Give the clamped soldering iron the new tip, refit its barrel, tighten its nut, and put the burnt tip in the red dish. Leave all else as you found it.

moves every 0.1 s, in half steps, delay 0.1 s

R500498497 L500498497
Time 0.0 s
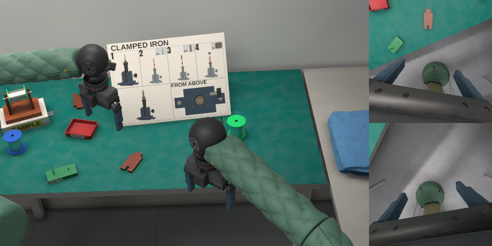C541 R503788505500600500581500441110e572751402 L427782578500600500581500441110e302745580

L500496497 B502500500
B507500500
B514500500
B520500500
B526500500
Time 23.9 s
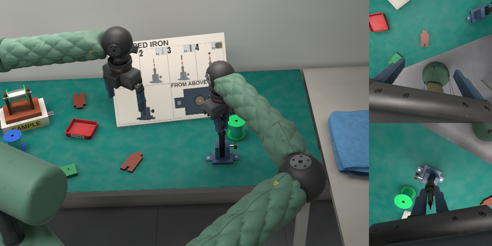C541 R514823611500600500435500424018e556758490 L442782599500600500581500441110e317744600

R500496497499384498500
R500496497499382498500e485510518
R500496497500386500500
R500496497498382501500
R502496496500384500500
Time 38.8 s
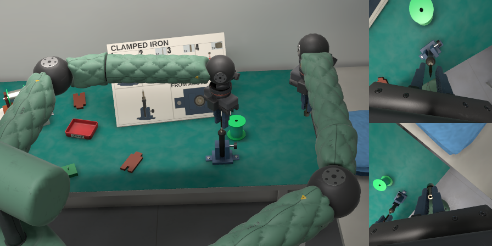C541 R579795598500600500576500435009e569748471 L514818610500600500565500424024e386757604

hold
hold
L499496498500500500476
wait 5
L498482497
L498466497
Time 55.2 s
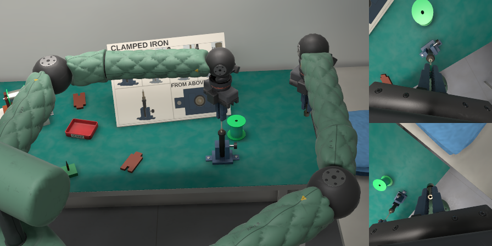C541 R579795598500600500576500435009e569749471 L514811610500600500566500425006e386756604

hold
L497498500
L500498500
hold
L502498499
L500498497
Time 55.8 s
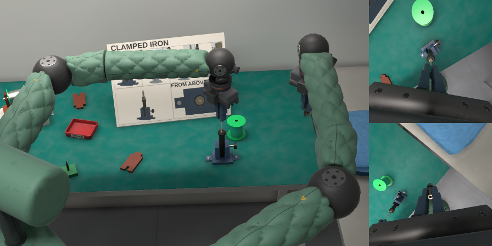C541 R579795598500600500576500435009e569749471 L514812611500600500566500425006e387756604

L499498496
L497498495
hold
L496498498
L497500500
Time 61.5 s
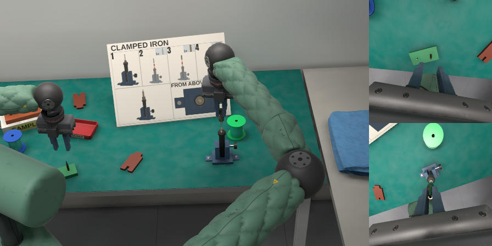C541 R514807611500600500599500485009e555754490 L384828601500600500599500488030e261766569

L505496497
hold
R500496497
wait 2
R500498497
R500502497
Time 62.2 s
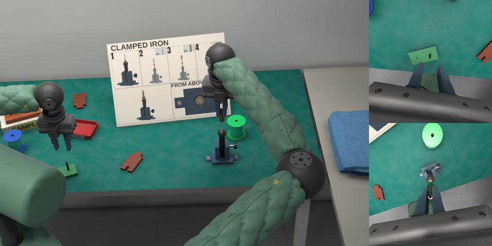C541 R514807610500600500599500485009e555754490 L384828601500600500599500488030e262765569

R500506497
R500508497
R500508497
R499508496
R499510496
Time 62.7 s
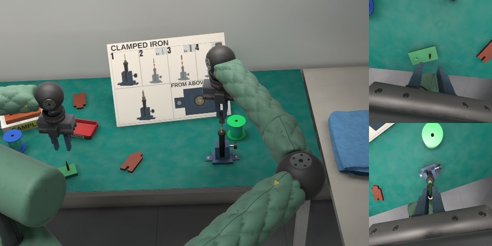C541 R514809610500600500599500485009e555756490 L384828601500600500599500488030e262765569

R500512497
R502508499
R500508497e489502512
R499508496e491508511
R499506496e489510515
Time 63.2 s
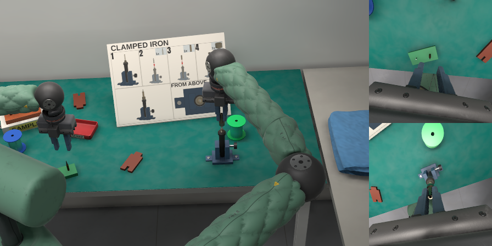C541 R514813611500600500599500485009e556756490 L384828601500600500599500488030e262765569

R500510497
R500510497
R500508497
R499508496
R500508497
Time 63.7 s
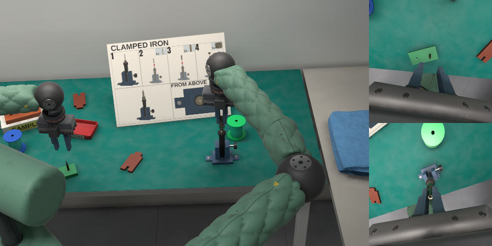C541 R514816610500600500599500485009e556758490 L384828601500600500599500488030e262765569

R500506497
R500506497
R500506497
R500504497
R500500497
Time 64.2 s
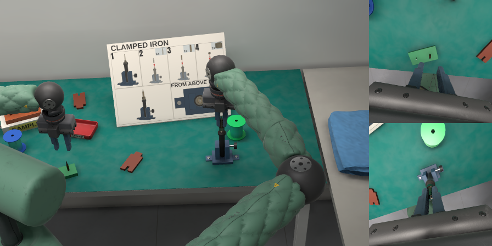C541 R514818610500600500599500485009e556759490 L384828601500600500599500488030e262765569

hold
hold
R500498497500500500518
hold
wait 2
R499500496
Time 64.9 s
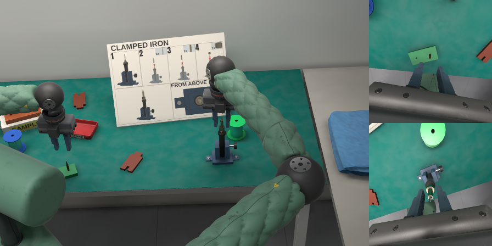C541 R514819611500600500599500485027e556759490 L384828601500600500599500488030e262765569

R499506496
R500512497
R500514497
R500512497
hold
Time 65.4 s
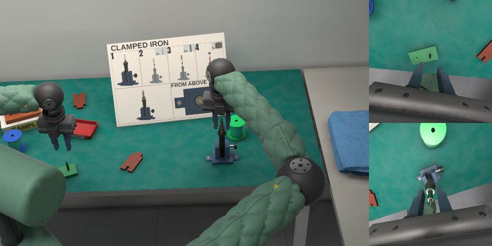C541 R514822610500600500599500485027e556761490 L384828601500600500599500488030e262765569

hold
hold
R500496497502500499473
hold
hold
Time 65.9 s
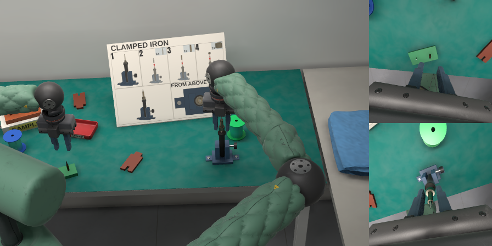C541 R514822610500600500599500485018e556761490 L384828601500600500599500488030e262765569

hold
R500498497500518500500
R500498497500552500500
R500498497500584500500
R500498497500602500500
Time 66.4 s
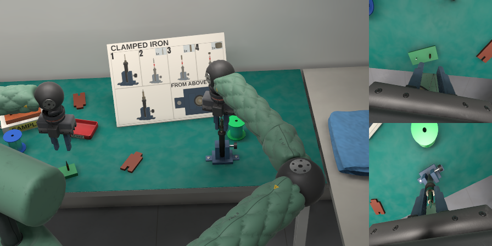C541 R514822610500600500589500454018e556761490 L384828601500600500599500488030e262765569

R500498497500612500500
R500498497500614500500
R500498497500612500500
R502498496502612499500e491500509
R502498496502614499500
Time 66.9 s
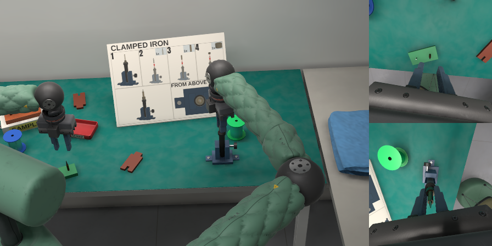C541 R514822610500600500510500400018e556760490 L384828601500600500599500488030e262765569

R502498496500612500500
R500498497500614500500
R500498497500610500500
R499498496500612500500
R499498496500614500500
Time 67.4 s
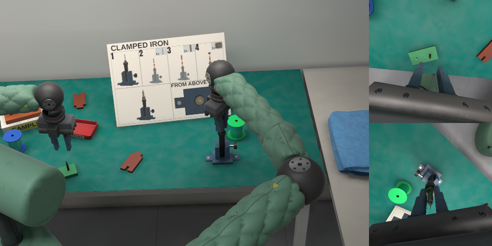C541 R514822610500600500422500438018e556759490 L384828601500600500599500488030e262765569

R501498494500612500500e489496512
R501498494500612500500
R501498494500614500500
R499498496500612500500
R499498496500612500500
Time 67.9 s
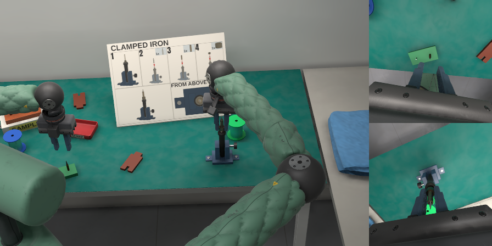C541 R514822611500600500406500533018e556757490 L384828601500600500599500488030e262765569

R499498496500612500500
R499498496500612500500
R499498496500610500500
R499498496498610501500
R499498496498612501500e486496515
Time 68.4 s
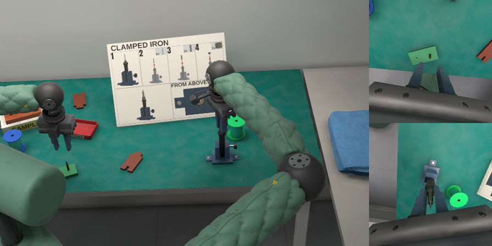C541 R514822610500600500475500597018e556756490 L384828601500600500599500488030e262765569

R499498496500608500500
R499498496500592500500
R499498496500566500510
R499498496500532500509
hold
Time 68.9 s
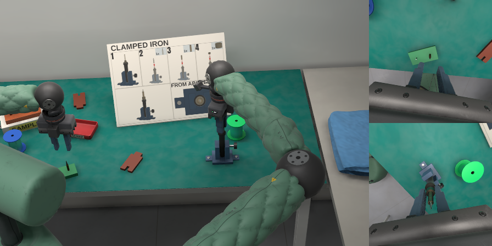C541 R514823610500600500542500591028e555754490 L384828601500600500599500488030e262765569

R500496497
R500496497500500500500
R500496497
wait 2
R500496497500462500500
R500496497500424500500
R500498497500402500500
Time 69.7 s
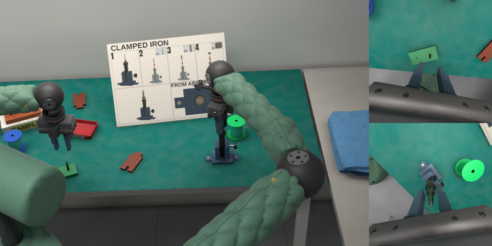C541 R514822610500600500526500597027e555755490 L384828601500600500599500488030e262765569

R500498497500396500500
R500496497500390500500
R500496497500388500500
R500496497500390500500
R500498497500390500500
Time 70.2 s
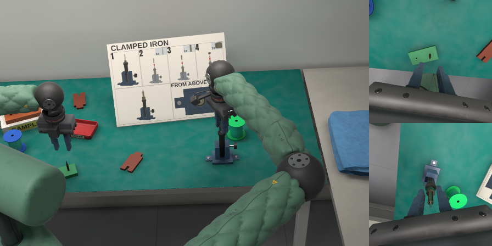C541 R514822610500600500437500577027e555757490 L384828601500600500599500488030e262765569

R500498497500390500500
R500498497500388500500
R500496497500388500500
R499496496500388500500
R499496496501390502500e491508511
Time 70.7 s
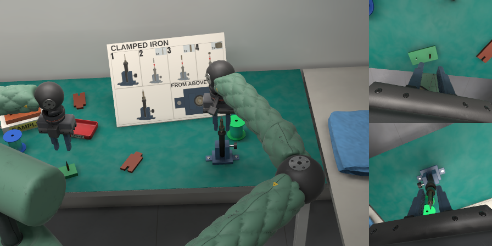C541 R514823610500600500400500491027e556759490 L384828601500600500599500488030e262765569

R500496497501388502500
R500496497500388500500
R500498497500390500500
R500496497500390500500
R500496497500390500500
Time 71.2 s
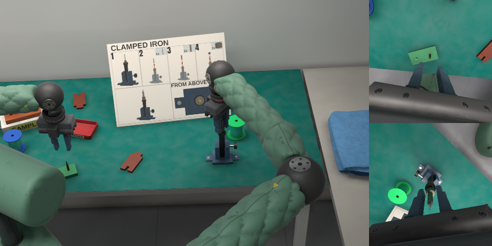C541 R514823610500600500454500411027e556760490 L384828601500600500599500488030e262765569

R500498497500390500500
R500498497500388500500
R500498497500390500500
R500496497500390500500
R500496497500388500500e489508512
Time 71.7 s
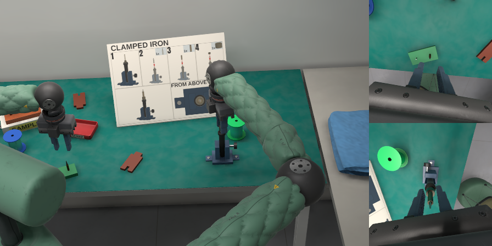C541 R514823610500600500548500412027e556761490 L384828601500600500599500488030e262765569

R499496496500394500500
R499498496500406500500
R500500497500422500500
R502496499500456500500 L500496497
R500496497500484500500
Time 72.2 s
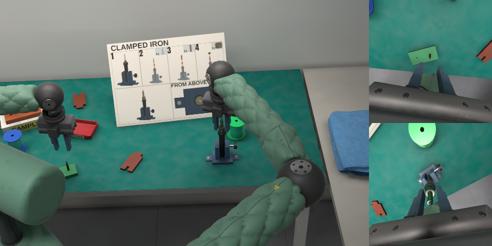C541 R514823610500600500597500475027e556762490 L384828601500600500599500488030e262764569

hold
R499496496500500500473
hold
hold
hold
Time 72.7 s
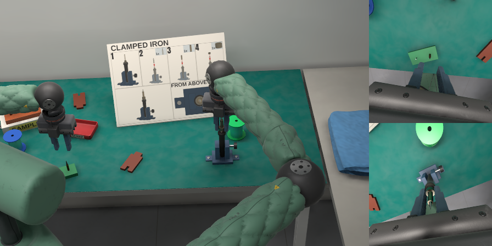C541 R514823610500600500598500478018e556762490 L384828600500600500599500488030e262764569

hold
hold
R500496497500538500500
R500496497500576500500
R500496497502600499500
R500496497502606499500e489498512 Le509504509
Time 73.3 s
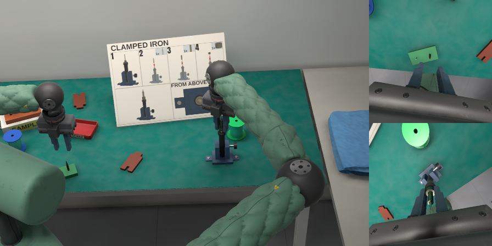C541 R514823610500600500579500439018e556762490 L384828600500600500599500488030e262764569

R500496497500614500500
R500496497500612500500
R502496496500610500500
R502496496500610500500
R502496496500612500500
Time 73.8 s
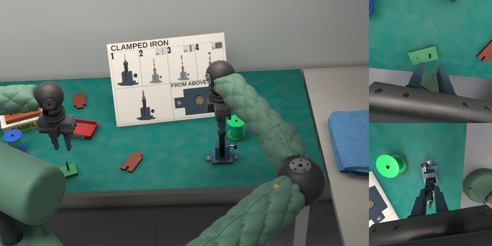C541 R514823610500600500492500400018e556760490 L384828601500600500599500488030e262764569

R502496496502612499500
R502496496500614500500e488496514
R502496496500614500500
R502496496499614498500
R502496496499612498500
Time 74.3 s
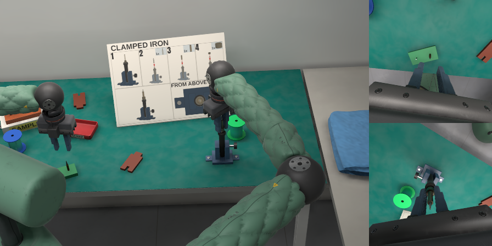C541 R514823611500600500412500453018e556759490 L384828601500600500599500488030e262766569

R502496496500614500500
R501496494500612500500
R501496494500612500500
R501496494500614500500
R501496494500612500500
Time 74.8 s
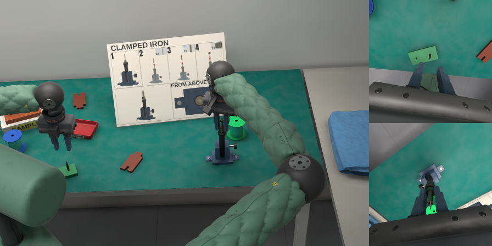C541 R514823611500600501413500550018e556758490 L384828601500600500599500488030e262766569

R499496496500612500500
R499496496498614501500
R499496496498612501500
R499496496500612500500e488496514
R499496496500610500500
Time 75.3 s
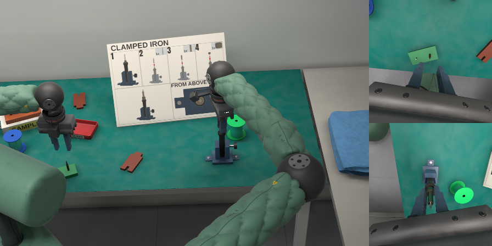C541 R514823610500600500494500600018e556756490 L384828600500600500599500488030e262765569

R499496496500598500500
R500496497500578500510
R500496497498546501509
hold
R499498496500502500500
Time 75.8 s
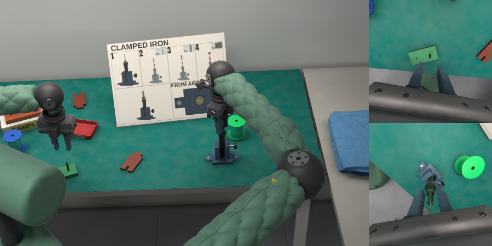C541 R514823610500600500549500587027e555755490 L384828600500600500599500488030e262765569

hold
R500496497
hold
hold
hold
R500498497500462500500
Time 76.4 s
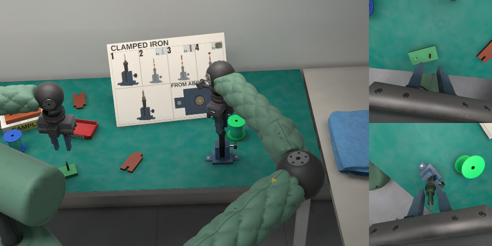C541 R514823610500600500549500587027e555755490 L384828600500600500599500488030e262765569

R500498497500424500500
R500498497500398500500
R499496496500392500500
R499496496500390500500
R500496497500388500500
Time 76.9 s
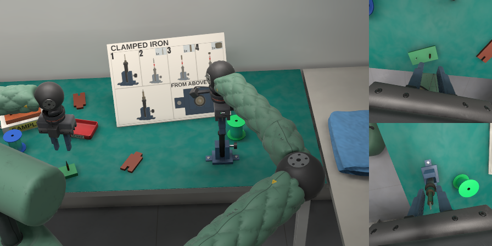C541 R514823610500600500477500597027e555757490 L384828601500600500599500488030e262765569

R500498497500388500500
R500498497501390502500
R500498497501386502500e491512511
R500496497500388500500
R498496497502386499500
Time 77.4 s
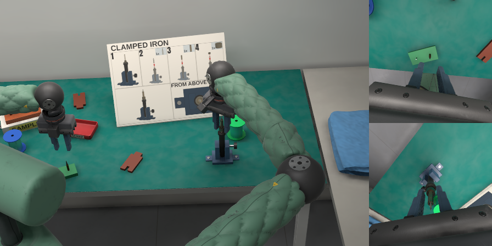C541 R514823610500600500406500534027e555758490 L384828601500600500599500488030e262765569

R499498496500386500500
R500496497500388500500
R500496497500388500500
R500496497500386500500
R500496497500388500500
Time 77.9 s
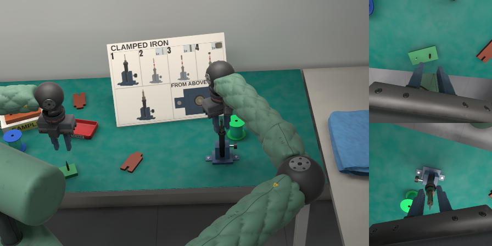C541 R514823610500600500421500439027e556760490 L384828601500600500599500488030e262765569

R500496497501388502500
R500498497501390502500
R500498497500388500500
R500498497500386500500e488502514
R500496497500388500500
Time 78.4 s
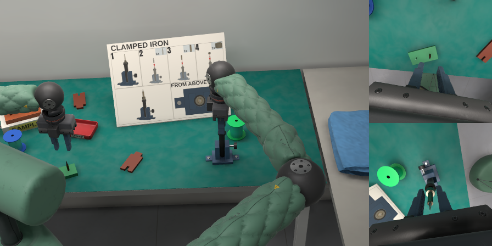C541 R514823610500600500509500400027e556760490 L384828600500600500599500488030e262765569

R500496497500388500500
R499496496500388500500
R500498497500390500500
R500498497500404500500
R500498497500424500500
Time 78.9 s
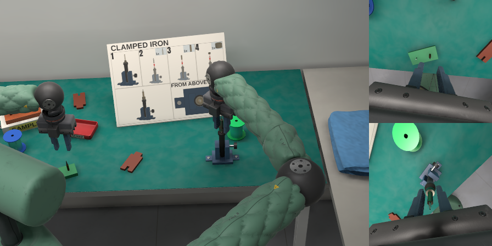C541 R514823610500600500588500452027e556761490 L384828600500600500599500488030e262765569

R500496497500454500500
hold
hold
R499496496500500500473
hold
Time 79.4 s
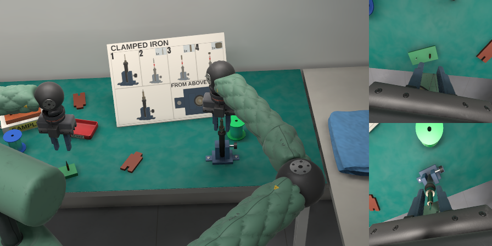C541 R514823610500600500598500478027e556761490 L384828600500600500599500488030e262765569

hold
hold
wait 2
R500498497500538500500
R500498497502578499500
R500498497502602499500
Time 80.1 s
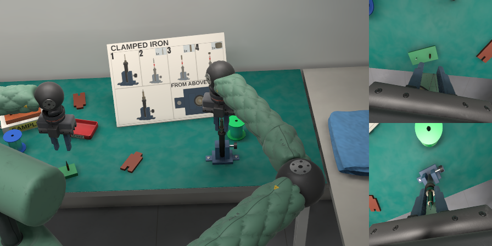C541 R514823610500600500592500461018e556761490 L384828600500600500599500488030e262765569

R500498497500606500500
R500498497500612500500
R500498497500614500500e488498514
R500498497500614500500
R502498496502612499500
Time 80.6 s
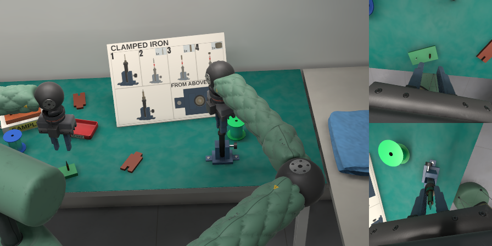C541 R514823610500600500520500402018e555760490 L384828600500600500599500488030e262765569

R502498496502610499500
R502498496500614500500
R502498496500614500500
R502498496500612500500
R502498496500612500500
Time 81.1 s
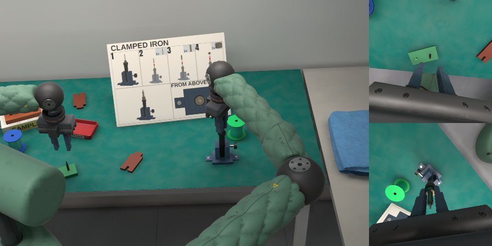C541 R514823611500600500429500429018e556760490 L384828600500600500599500488030e262765569

R502498496500614500500
R502498496500614500500
R499498496500612500500e490498510
R499498496500612500500
R499498496500614500500
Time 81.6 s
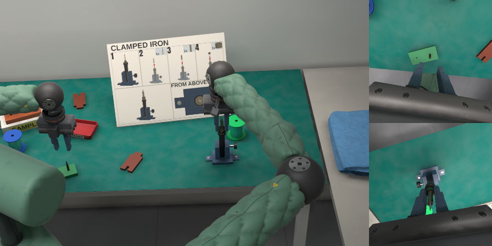C541 R514823611500600500402500522018e556758490 L384828600500600500599500488030e262765569

R501498494500610500500
R499498496500612500500
R499498496500612500500
R499498496500612500500
R499498496500614500500
